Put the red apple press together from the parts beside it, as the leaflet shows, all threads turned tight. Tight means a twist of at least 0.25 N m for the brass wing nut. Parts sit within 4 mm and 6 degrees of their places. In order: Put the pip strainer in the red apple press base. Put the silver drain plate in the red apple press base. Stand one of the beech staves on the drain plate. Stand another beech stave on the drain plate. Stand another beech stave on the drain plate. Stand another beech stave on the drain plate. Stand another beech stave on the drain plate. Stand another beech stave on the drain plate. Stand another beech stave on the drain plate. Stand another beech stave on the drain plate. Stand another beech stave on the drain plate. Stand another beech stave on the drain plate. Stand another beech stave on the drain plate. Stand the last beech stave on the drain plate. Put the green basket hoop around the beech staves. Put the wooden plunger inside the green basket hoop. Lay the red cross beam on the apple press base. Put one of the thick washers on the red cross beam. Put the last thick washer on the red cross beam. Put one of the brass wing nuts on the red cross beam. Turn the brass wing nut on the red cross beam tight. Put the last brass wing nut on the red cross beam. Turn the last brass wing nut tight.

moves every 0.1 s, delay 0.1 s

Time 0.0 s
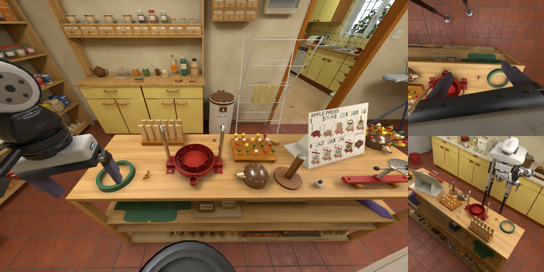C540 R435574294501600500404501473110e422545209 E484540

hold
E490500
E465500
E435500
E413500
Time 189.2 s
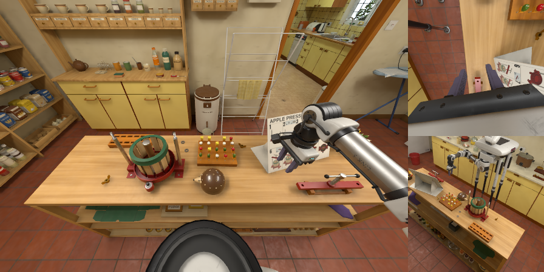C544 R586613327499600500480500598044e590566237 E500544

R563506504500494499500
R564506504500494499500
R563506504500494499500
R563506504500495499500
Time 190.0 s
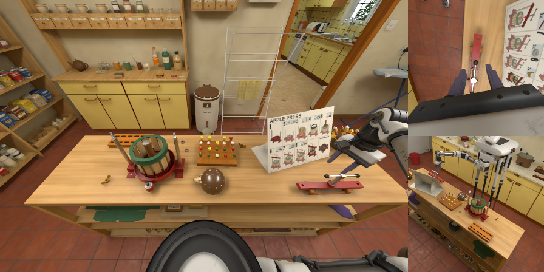C544 R640619327499600500463500593044e591570252 E500544

R544517505500496499500
R531519504
R514519503500499499500
R503514503
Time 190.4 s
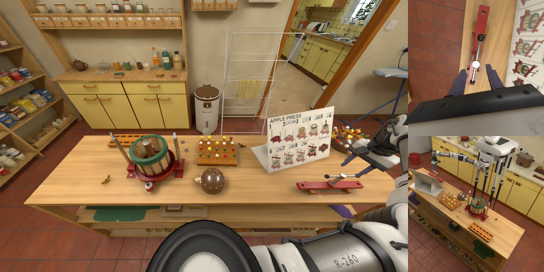C544 R654626327499600500460500592044e590574264 E500544

R500508502
R500504502
hold
hold
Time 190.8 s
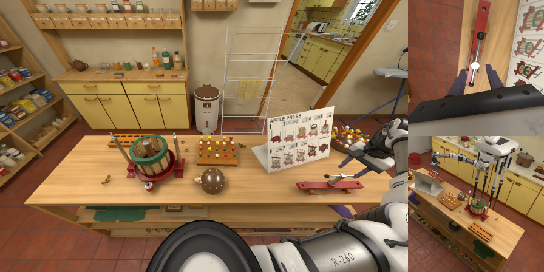C544 R654629328500600500460500592044e590575265 E500544

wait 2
R500505499
R499512498500501500500
R499520498
R500523499500501500500
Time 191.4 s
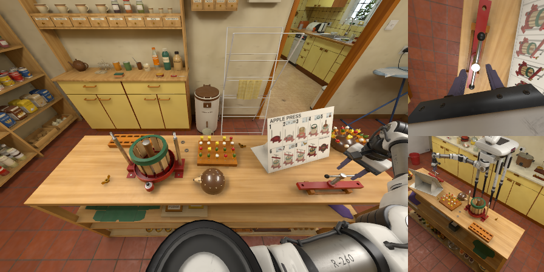C544 R654633327500600500461500592044e590577263 E500544

R500519500
R500512500
R499507500
R500504500
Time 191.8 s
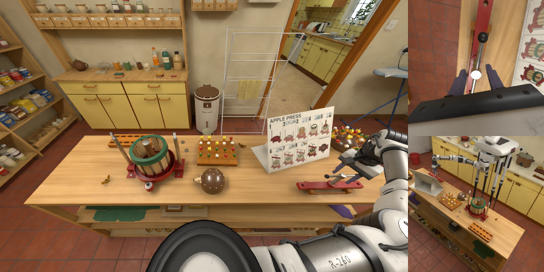C544 R654640327500600500461500592044e590580263 E500544

hold
hold
R500499500500500500460
R500499500500500500460
R500500500500500500460
